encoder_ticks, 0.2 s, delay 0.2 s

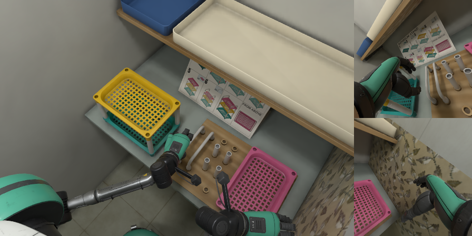R joints 12 13 -37 125 -42 -111 70, 420 -168 323, 30 -19 -94, 56 -76 33, 96, tips 15 -12 123, 21 106 124, 4 106 125, -13 107 122, -28 104 102. L joints 0 17 -27 110 -33 -67 59, 480 182 192, 35 14 -93, -86 -34 -37, 48, tips 15 -15 125, 24 -79 125, 7 -79 125, -10 -40 66, -21 -39 59. Torso joints 415. Camera 170 -72 1094, 36 34 -87, 68 -73 0
2190,2193,1628,3465,1571,781,2844,96,15,-12,123,21,106,124,4,106,125,-13,107,122,-28,104,102,2049,2243,1736,3300,1669,1290,2716,48,15,-15,125,24,-79,125,7,-79,125,-10,-40,66,-21,-39,59,415

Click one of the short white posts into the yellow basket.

2192,2195,1629,3465,1571,780,2843,96,15,-12,123,21,106,124,4,106,125,-13,107,122,-28,104,102,2132,2269,1668,3169,1794,1467,2647,49,15,-16,125,24,-79,125,7,-79,125,-10,-40,66,-21,-39,59,415
